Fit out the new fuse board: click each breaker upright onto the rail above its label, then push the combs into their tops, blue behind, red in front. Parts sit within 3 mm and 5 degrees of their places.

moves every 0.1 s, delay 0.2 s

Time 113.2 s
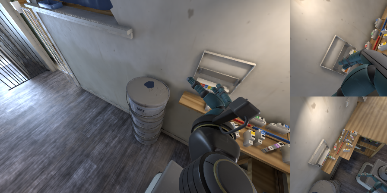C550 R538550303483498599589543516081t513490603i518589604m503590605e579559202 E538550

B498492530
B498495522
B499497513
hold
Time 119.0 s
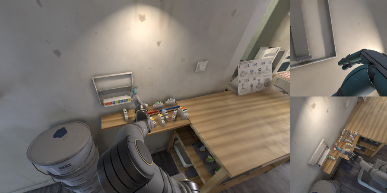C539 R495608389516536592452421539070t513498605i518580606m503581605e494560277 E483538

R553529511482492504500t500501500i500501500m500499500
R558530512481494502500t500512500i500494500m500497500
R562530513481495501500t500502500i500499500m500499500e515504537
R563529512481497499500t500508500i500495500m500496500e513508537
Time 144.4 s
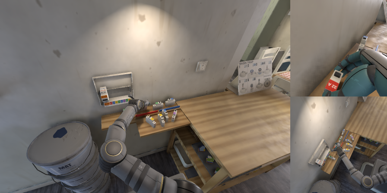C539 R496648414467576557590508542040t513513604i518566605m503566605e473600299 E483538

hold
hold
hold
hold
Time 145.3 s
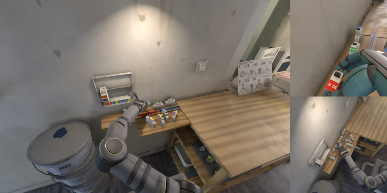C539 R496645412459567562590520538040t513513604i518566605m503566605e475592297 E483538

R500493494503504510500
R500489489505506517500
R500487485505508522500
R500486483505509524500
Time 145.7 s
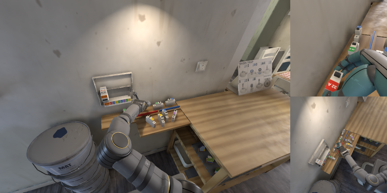C539 R496643411456563565590526535040t513513604i518566605m503566605e480583297 E483538

R499486481504509525500
R498486480504509525500
R497487479504510526500
R495487478503510525500e557457495
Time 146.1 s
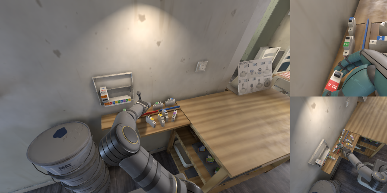C539 R495639406449549571585544530040t513513604i518566605m503566605e488570293 E483538

R493486478502511525500e561462495
R490483477502511525500
R487482477502511525500
R485482476501511525500
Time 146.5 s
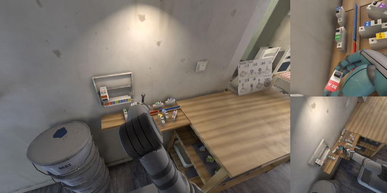C539 R493634399447530579571567522040t513513604i518566605m503566605e505558292 E483538

R482483477500512524500
R479484477500513524500
R476484476499514523500
R473484476498515522500
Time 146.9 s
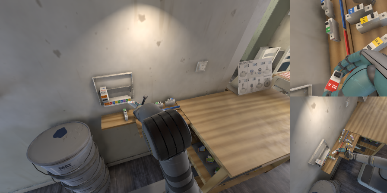C539 R489629393451517585556582515040t513513604i518566605m503566605e514553287 E483538

R470483476497517521500
R467483477497518520500
R463483478497519519500
R461483478497520517500
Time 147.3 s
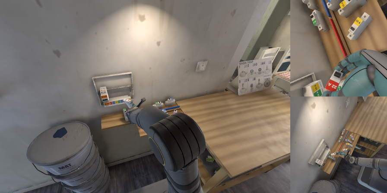C539 R481623386463508592537593506040t513513604i518566605m503566605e516551282 E483538

R459484480496522516500
R458485481496523514500
R458486483497524512500
R459488486498525510500
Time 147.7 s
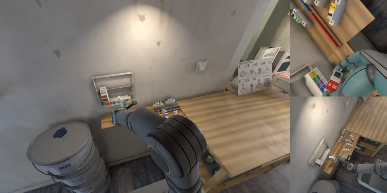C539 R468618378486507599518598496040t513513604i518566605m503566605e513552281 E483538

R462489490499526508500
R466491495499524507500
R471494502500519505500
R478496506500513504500
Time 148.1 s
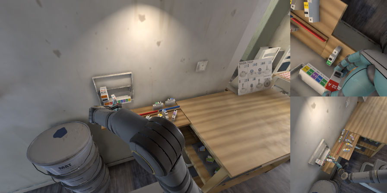C539 R458614375509508599507599491040t513513604i518566605m503566605e503557284 E483538

hold
R494498504500504501500
R499499502
hold
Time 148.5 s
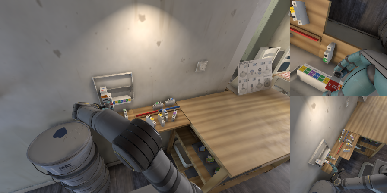C539 R452613376523509597502599490040t513513604i518566605m503566605e496561287 E483538

hold
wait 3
R501498501
hold
hold
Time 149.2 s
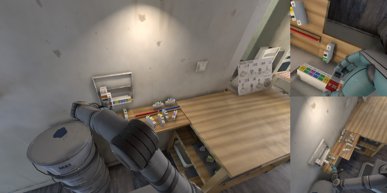C539 R452613376524509597502599490040t513513604i518566605m503566605e496561287 E483538

hold
R497499513502500500500
R493499524
R490499534502500500500
R489499536
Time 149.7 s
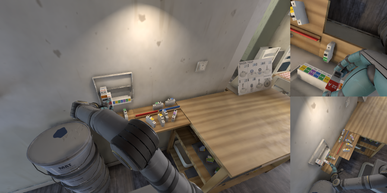C539 R451613379524508597502600491040t513513604i518566605m503566605e494563289 E483538

R489499532
R490500527501499500500
R492500522501499498500
R493500518502500496500
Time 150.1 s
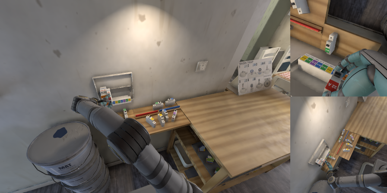C539 R447613389524508597502600492040t513513604i518566605m503566605e490569295 E483538

R494500515502500492500
R496500513501500490500
R497499515501499491500t498513498i499491499
R498499516501499493500t498513498m499496500
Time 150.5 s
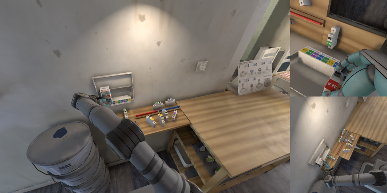C538 R445613393524505597509599493040t516514604i518567605m504566604e486575300 E483538

R499500515503499497500
R500500514505499500500
R501500510504499504500
R503499506501500507500
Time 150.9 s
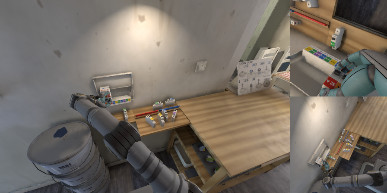C538 R444613395524502597514599494040t519515604i518568605m505567603e484578301 E483538

R504499501499500509500
R506499496497500510500
R505499496498500508500
hold
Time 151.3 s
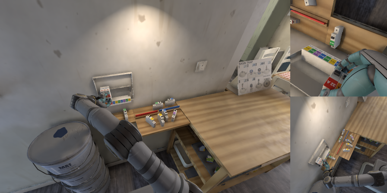C538 R445613393524504597508599494040t516514604i518567605m504567604e487574299 E483538

Rt501514498
hold
Rt504514498
hold
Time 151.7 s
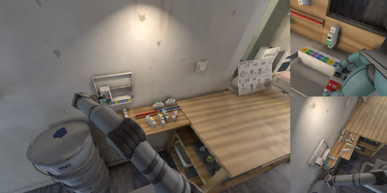C539 R446613392523507597503600493040t513514604i517566605m503567605e489572297 E483538

Rt503511498i500493499m500496499
R502500499t501504500i500498500m500499500
Rt500499500i500501500m500501500
R502500498t500499500i500501500m500502500
R503499496500499500500t500499500i500502500m500502500
R508499489500495496500t500498500i500503500m500503500e506486486
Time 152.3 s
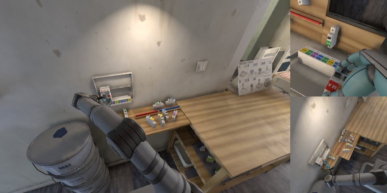C539 R446613392524507597503600493044t513511605i517568605m503568605e489572297 E483538

R515500482500489492500t500494500i500506500m500505500
R526501478501485487500t500492500m500506500
R536503479501482484500t500494500i500504500m500504500
R545505485501482482500t500497500
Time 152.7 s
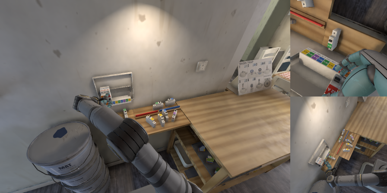C539 R450613387513504599512599494056t512505605i517573605m503574605e492566292 E483538

R551507491500481481500
R556510499500482481500
R560513506500482480500
R563516513500484479500
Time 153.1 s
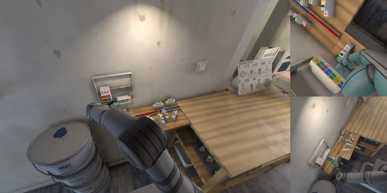C539 R462614384496502600530596499058t512504605i517575605m503575605e503557286 E483538

R565518519500484479500
R566519525499485478500
R566521530498486478500
R566521533497487477500
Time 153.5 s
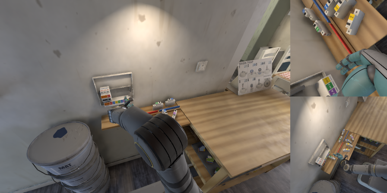C539 R481619389479504598550587507058t512503605i517575605m503575605e510554285 E483538

R565522536497488477500e494509520
R564522538496488476500
R562522539495489476500
R560521539494489476500
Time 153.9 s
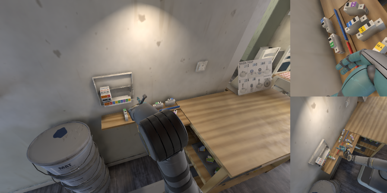C539 R503627401467515593570570513058t512503605i517575605m503575605e509556291 E483538

R558520538493490476500
R556518536492491476500
R554516534491491476500
R551513531490492477500
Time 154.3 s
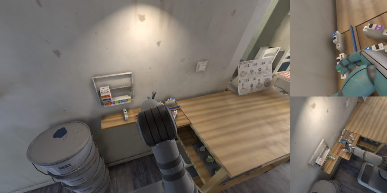C539 R520634413463531588584551517058t512503605i517575605m503575605e508561302 E483538

R548511529489492477500
R544508525488492477500
R541506522488492477500
R538504519487493478500
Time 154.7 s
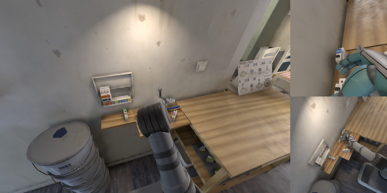C539 R535638421466550580593531520058t512503605i517575605m503575605e507569311 E483538

R535502516487493478500
R531501513486493479500
R528500510485493479500
R524500508485493480500
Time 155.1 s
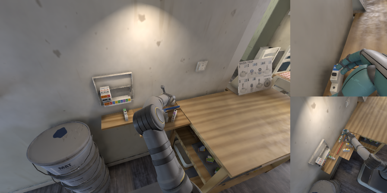C539 R545639426472565570596515524058t512503605i517575605m503575605e504578318 E483538

R520500507484493480500
R514501506484492480500
R510503505484492481500
R506503504488494486500
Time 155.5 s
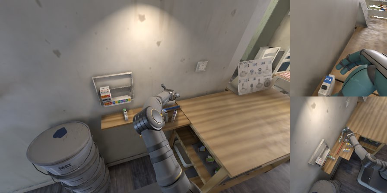C539 R552640428485583554595497532058t512503605i517575605m503575605e504585322 E483538

R503502502493497492500
R501500501
hold
hold
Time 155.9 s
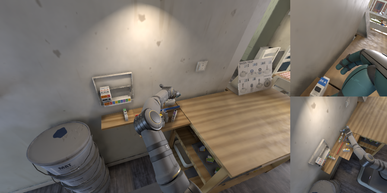C539 R553641428491588547593491536058t512503605i517575605m503575605e504588324 E483538

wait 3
R500500500
hold
hold
R499510505
R498520510
R497528513500499500500
R497528514t500502500i500498500m501498500
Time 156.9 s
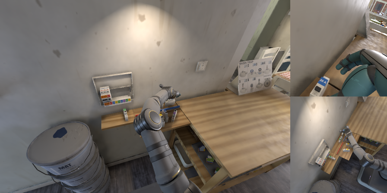C539 R553642429491588547593490536058t512503605i517575605m503575605e504590325 E483538

R498524512i500499500m501499500
R498518509t501507500i500496500m500497500
Rt500501500i501500500m500499500
Rt500505500i500496500m500497500
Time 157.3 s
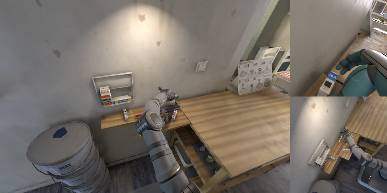C539 R552651433491588547593490536054t513506605i517573605m504573605e506597328 E483538

R500502501t500499500i501500500m500499500
Rt500501500i500498500m500498500
Rt500504500i500495500m500495500
hold
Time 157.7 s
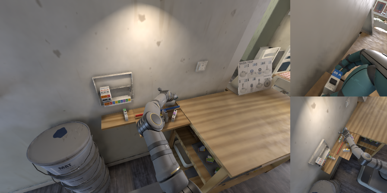C539 R552652434490588547593491536051t514508605i518571605m504571605e506598329 E483538

Ri499500500m500495500
Rt499504500i500501500m500501500
Rt499504500m500501500
Rt499504500
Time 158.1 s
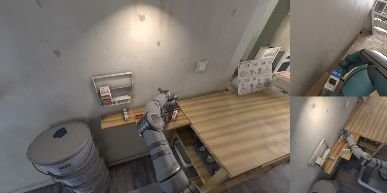C539 R552652434490588547593491536045t514511605i518570606m504569605e506598329 E483538

Rt499504500
Rt498504500
Rt498504500
Rt498504500
Ri500497500m500498500
Rt499509498i500493499m500496499
Rt500513497i500491499m500494499
R500499500501500499500
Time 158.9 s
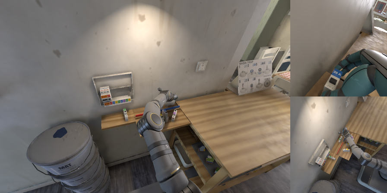C539 R552652434490588547593491536041t514515605i518569605m503569605e506598329 E483538

R500490498504498497500t500514497i500491499m500494499
R499479495508495494500t500513498
R497466490512491491500
R495460485514490489500
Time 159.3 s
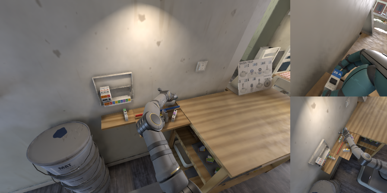C539 R552649433492586551591486538040t514515604i518568605m503568605e505596327 E483538

R495468486511492491500
R497481490507495494500
hold
R500497499
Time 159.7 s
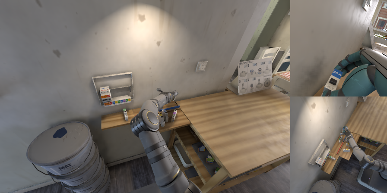C539 R550639430495580559586473544040t513515604i518568605m503568605e500587321 E483538

hold
hold
R495484490505496496500
R489470480511492492500
R480460469515489489500
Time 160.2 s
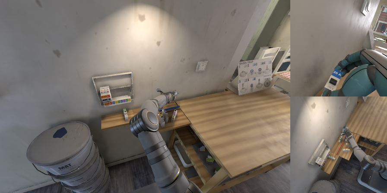C539 R550639429495580560585472544040t513515604i518568605m503568605e500585320 E483538

R474459462517487488500
R466463459517486488500t502514497i499492499e491463455
R461467458517485488500e490469455
R455472458517484488500
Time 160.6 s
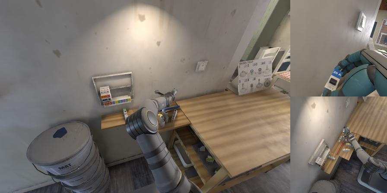C539 R543626420496569572575454548040t514515604i518568605m503568605e498572308 E483538

R450476458517484488500
R445481459518484488500
R441485460518484489500
R439489462518484489500e482501470
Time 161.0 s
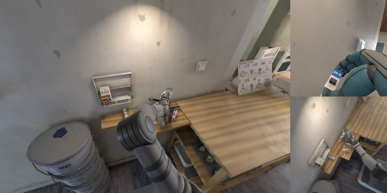C539 R531618409492557582562439549040t515515604i517568605m503567605e494566295 E483538

R437492464518483490500e480506473
R435495466518483490500e477511477
R434497468518483491500e476515480
R434499470518483491500e474519483
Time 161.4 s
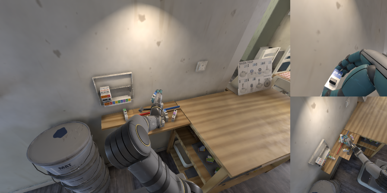C539 R512614397483543589545423545040t515515604i517568605m503567605e489566286 E483538

R434500472518482491500t500514497e474523486
R436501474518482492500e474526489
R439502476518482492500
R442502478518482493500
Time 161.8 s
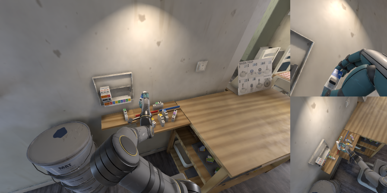C539 R491613388470528591529412536040t515515604i517568605m503567605e481572281 E483538

R446502481518482493500
R451502484519483493500
R456501487519483493500
R463501490519483493500
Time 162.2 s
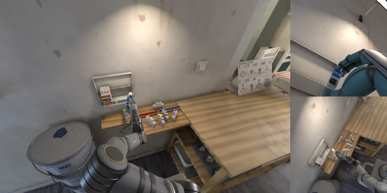C539 R472613381455513588516404523040t514515604i517568605m503567605e475581280 E483538

R469500494519482494500t499514498
R477500499519483494500
R484500502519483494500e493537523
hold
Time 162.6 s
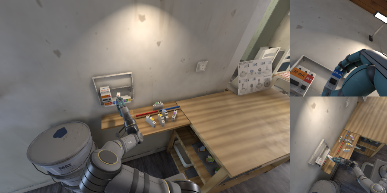C539 R460613377440500580507400505040t514515604i517568605m503567605e471591284 E483538

R496500502508493497500
R499500501503497499500
hold
hold
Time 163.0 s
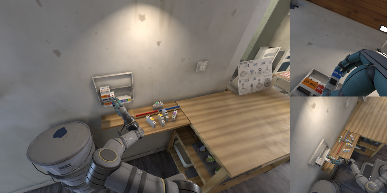C539 R456613377430492571502400491040t513515604i517568605m503567605e470597289 E483538

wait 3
R502499501
hold
hold
R500500512500499499500
R497501524500498499500
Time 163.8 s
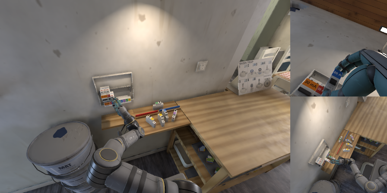C539 R456613378430492571502400491040t513515604i517568605m503567605e470598289 E483538

R493501534
R490500536
R490500532
R490499527
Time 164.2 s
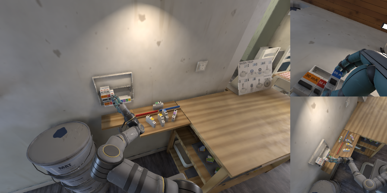C539 R454613386429493570501400491040t513515604i517568605m503567605e471600295 E483538

R491500521500500498500
R492499517501500496500
R494499514501500492500
R494498512501500490500
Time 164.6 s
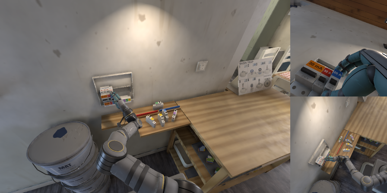C539 R451613393428494569500400491040t513515604i517568605m503567605e473603299 E483538

R495499512500500490500
R494500513500500493500
R493502513502500496500
R494503512504500500500
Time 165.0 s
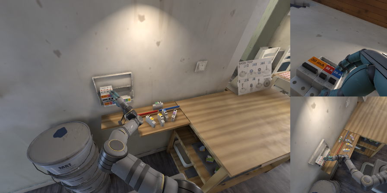C538 R450613396428499569491401489040t517514605i517567605m504566604e472603301 E483538

R496503507502500503500e501508505
R498502503499500506500
R500501498496500508500
R502501494496500509500
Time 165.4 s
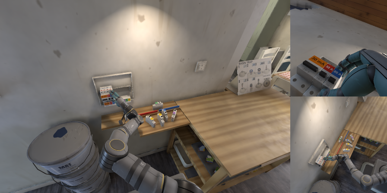C538 R450613395428496569493401488040t517515604i517568605m504567604e473605302 E483538

R503500494497500508500
hold
Rt502513497
hold
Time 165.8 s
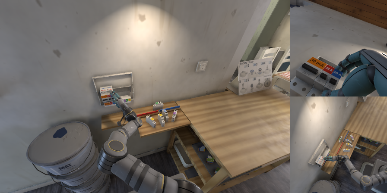C539 R451613393428493569500400491040t513515605i517568605m503568605e473603299 E483538

hold
R503500498t501507499i500496500m500497500
Rt499500500i500501500m500501500
R503500497t500499500
R505499495498500500500t500499500i500501500m500502500
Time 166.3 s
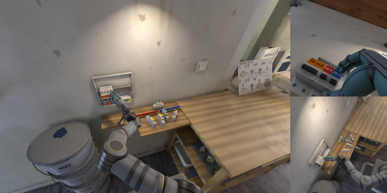C539 R451613393428493569501400491043t513514604i517569605m503569605e473603299 E483538

R510498490492500498500t500498500i500502500m500502500
R517496486485501495500t500497500i500503500m500503500
R529495484480501493500t500491500i500506500m500506500
R540495486477501492500i500504500m500504500e500468477
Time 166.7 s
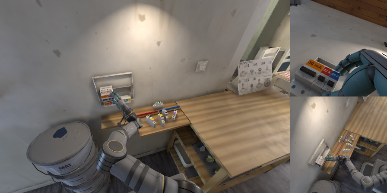C539 R454613390429501570498400500048t513511604i517572605m503572605e472600297 E483538

R551498490475501492500e504472485
R558500494474501492500e507476494
R563503497474502492500e509480502
R566505500474502492500e511485511
